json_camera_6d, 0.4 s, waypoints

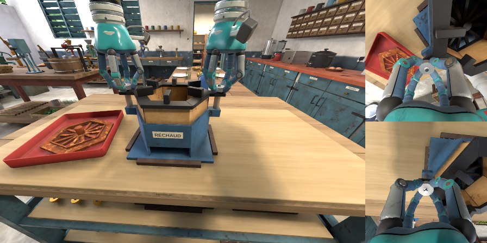R 92 -89 309, 0 85 53, -73 -36 59, 22, tips 0 -18 122, 17 0 122, 0 17 122, -18 0 122. L -152 -96 321, -1 85 52, 99 -6 12, 22, tips 0 18 122, 17 0 122, 0 -17 122, -19 0 123. Base. Head 6 32. Camera 271, 0 -85 -53
{"right": {"position": [0.092, -0.089, 0.309], "rotation": [-0.688, 0.383, -0.616, -0.725, -0.359, 0.587], "gripper": 0.022, "thumb": [0.000, -0.018, 0.122], "index": [0.017, 0.000, 0.122], "middle": [0.000, 0.017, 0.122], "ring": [-0.018, 0.000, 0.122]}, "left": {"position": [-0.152, -0.096, 0.321], "rotation": [-0.131, -0.520, 0.844, 0.991, -0.062, 0.115], "gripper": 0.022, "thumb": [0.000, 0.018, 0.122], "index": [0.017, 0.000, 0.122], "middle": [0.000, -0.017, 0.122], "ring": [-0.019, 0.000, 0.123]}, "base": [0.000, 0.000, 0.000], "head": [0.100, 0.551]}

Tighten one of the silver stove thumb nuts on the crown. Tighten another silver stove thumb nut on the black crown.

{"right": {"position": [0.093, -0.090, 0.308], "rotation": [-0.998, -0.026, 0.049, 0.055, -0.524, 0.850], "gripper": 0.007, "thumb": [0.000, 0.004, 0.109], "index": [-0.012, 0.000, 0.101], "middle": [0.000, -0.015, 0.099], "ring": [0.012, 0.000, 0.102]}, "left": {"position": [-0.150, -0.096, 0.318], "rotation": [0.661, -0.386, 0.643, 0.750, 0.350, -0.561], "gripper": 0.007, "thumb": [0.000, -0.005, 0.108], "index": [-0.014, 0.000, 0.099], "middle": [0.000, 0.014, 0.100], "ring": [0.014, 0.000, 0.101]}, "base": [0.000, 0.000, 0.000], "head": [0.100, 0.551]}
